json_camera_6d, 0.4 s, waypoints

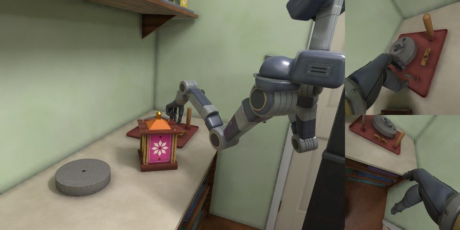R 457 18 1345, -7 95 31, -75 -25 61, 96, tips 15 -12 123, 21 106 124, 4 106 125, -13 107 122, -28 104 102. L 19 32 1278, -6 95 31, 48 30 -83, 32, tips 15 -24 124, 24 -71 125, 6 -70 125, -10 -40 66, -21 -39 59. Base. Camera 1354, 7 -95 -31
{"right": {"position": [0.457, 0.018, 1.345], "rotation": [-0.655, 0.190, -0.731, -0.753, -0.248, 0.610], "gripper": 0.096, "thumb": [0.015, -0.012, 0.123], "index": [0.021, 0.106, 0.124], "middle": [0.004, 0.106, 0.125], "ring": [-0.013, 0.107, 0.122], "little": [-0.028, 0.104, 0.102]}, "left": {"position": [0.019, 0.032, 1.278], "rotation": [0.875, -0.093, 0.475, 0.480, 0.298, -0.825], "gripper": 0.032, "thumb": [0.015, -0.024, 0.124], "index": [0.024, -0.071, 0.125], "middle": [0.006, -0.070, 0.125], "ring": [-0.010, -0.040, 0.066], "little": [-0.021, -0.039, 0.059]}, "base": [0.000, 0.000, 0.000]}

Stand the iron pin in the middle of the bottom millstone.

{"right": {"position": [0.457, 0.018, 1.345], "rotation": [-0.655, 0.190, -0.731, -0.753, -0.249, 0.610], "gripper": 0.096, "thumb": [0.015, -0.012, 0.123], "index": [0.021, 0.106, 0.124], "middle": [0.004, 0.106, 0.125], "ring": [-0.013, 0.107, 0.122], "little": [-0.028, 0.104, 0.102]}, "left": {"position": [0.017, 0.071, 1.291], "rotation": [0.875, -0.094, 0.475, 0.480, 0.299, -0.824], "gripper": 0.024, "thumb": [0.015, -0.026, 0.125], "index": [0.024, -0.068, 0.125], "middle": [0.007, -0.069, 0.125], "ring": [-0.010, -0.040, 0.066], "little": [-0.021, -0.038, 0.059]}, "base": [0.000, 0.000, 0.000]}
